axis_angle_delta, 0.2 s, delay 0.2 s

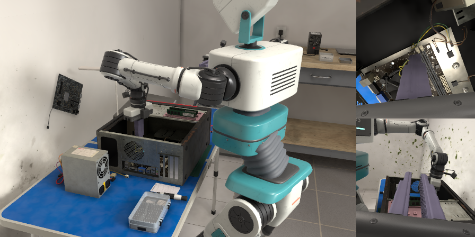R 446 -224 354, -23 97 0, 97 23 0, 16. L 481 150 80, -1 0 -100, 10 -99 0, 0. Base. Camera -555 1032 739, 63 -68 -38, -73 -68 1

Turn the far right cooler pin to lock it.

right position: 0.0 0.0 0.0
left position: -0.1 0.0 -1.2; rotation: -0.08 -0.07 0.99 0.7; gripper: 0.0
base: 0.0 0.0 0.0
